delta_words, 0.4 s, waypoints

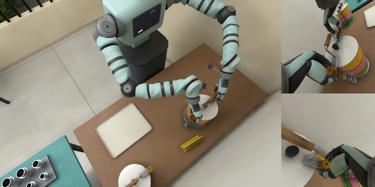R 234 814 246, -1 100 0, 30 0 -95, 33, tips 13 17 105, 18 62 106, 3 62 105. L 371 813 367, 0 100 0, 8 0 100, 32, tips 13 -17 104, 18 -62 106, 4 -61 105. Base. Camera 1020, -5 90 43, 100 6 0

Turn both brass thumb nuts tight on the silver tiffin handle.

R left 2 tipaway 1 ccw 38 open 1t500499500i500500500m500500500 L left 1 up 1 near 2 ccw 38t500500500i500500500m500500500 B500500500
